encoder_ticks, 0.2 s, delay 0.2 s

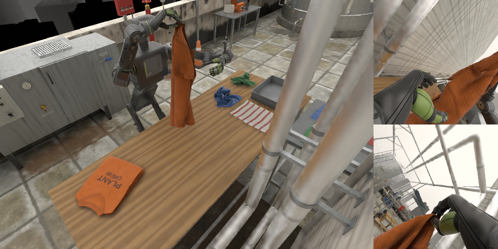R joints 108 28 -36 63 119 -59 -41, 506 -85 782, 48 78 -40, -14 52 84, 0, tips 16 45 122, 22 60 126, 4 60 125, -13 54 121, -28 56 109. L joints 72 43 -45 78 136 -59 28, 542 116 482, -40 -91 -11, -91 41 -6, 77, tips 15 -1 124, 21 -93 125, 4 -93 125, -13 -93 122, -27 -91 109. Torso joints 459. Base. Camera 1318 -796 1113, -54 49 -68, 70 72 -4
3279,2366,1640,2767,3399,1378,1580,0,16,45,122,22,60,126,4,60,125,-13,54,121,-28,56,109,2866,2539,1538,2933,3591,1373,2371,77,15,-1,124,21,-93,125,4,-93,125,-13,-93,122,-27,-91,109,459,0,0,2048

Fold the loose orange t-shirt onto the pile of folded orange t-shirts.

3291,2314,1669,2645,3500,1275,1478,0,18,67,111,20,43,118,5,51,121,-13,54,121,-28,56,109,2893,2490,1550,2819,3629,1245,2316,79,15,0,124,21,-94,125,4,-93,125,-13,-94,122,-28,-95,107,459,0,0,2048
